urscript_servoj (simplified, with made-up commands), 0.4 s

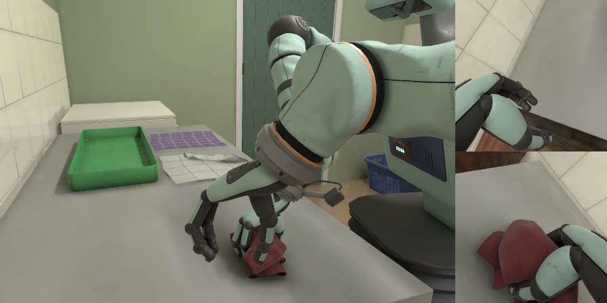R joints 137 13 -115 102 83 -60 134, 466 125 12, 1 0 -100, 97 24 1, 31, tips 12 14 105, 18 57 105, 3 58 105. L joints 86 101 -63 118 108 -62 42, 524 310 142, 0 0 -100, -94 34 0, 40, tips 13 -13 104, 18 -66 106, 4 -66 105. Torso joints 135. Base. Camera 554 628 346, -7 -96 -28, -100 7 0
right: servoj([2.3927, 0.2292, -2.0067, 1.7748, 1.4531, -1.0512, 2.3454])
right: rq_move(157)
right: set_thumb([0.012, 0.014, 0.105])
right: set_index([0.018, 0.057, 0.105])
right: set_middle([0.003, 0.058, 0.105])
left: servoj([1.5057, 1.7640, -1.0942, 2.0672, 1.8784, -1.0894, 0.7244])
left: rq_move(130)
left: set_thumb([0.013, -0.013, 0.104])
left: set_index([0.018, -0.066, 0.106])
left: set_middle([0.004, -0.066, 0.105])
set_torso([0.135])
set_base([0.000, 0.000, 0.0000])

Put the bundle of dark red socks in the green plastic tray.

right: servoj([2.3872, 0.2196, -2.0148, 1.7758, 1.4299, -1.0587, 2.3711])
right: rq_move(255)
right: set_thumb([0.015, 0.045, 0.095])
right: set_index([0.017, 0.036, 0.098])
right: set_middle([0.004, 0.044, 0.101])
left: servoj([1.5072, 1.7649, -1.0933, 2.0672, 1.8805, -1.0910, 0.7242])
left: rq_move(129)
